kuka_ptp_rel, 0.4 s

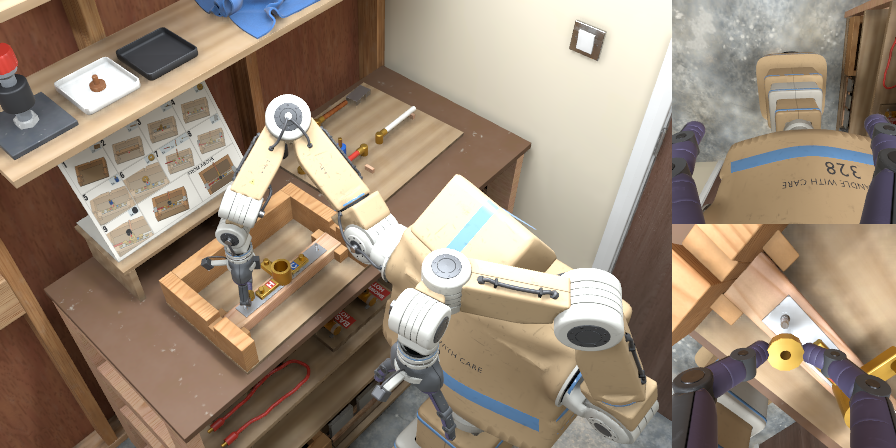R joints 8 131 -29 129 -50 19 -102, 210 -510 108, 0 -1 -100, -70 -72 0, 22, tips 0 -19 145, 0 20 146. L joints 170 -11 -124 75 -66 86 -100, 280 44 395, 0 0 -100, 0 -100 0, 126, tips 0 75 146, 0 -74 147. Torso joints 487. Base. Camera 739 390 1446, -46 -50 -74, -71 71 -4

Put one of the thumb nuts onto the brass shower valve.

R: PTP_REL {A1 -0.06, A2 -0.25, A3 -0.26, A4 0.38, A5 0.18, A6 -0.63, A7 0.19}
R: GRIP(7.5)
L: PTP_REL {A1 -0.03, A2 0.14, A3 0.20, A4 0.15, A5 -0.14, A6 -0.17, A7 0.03}
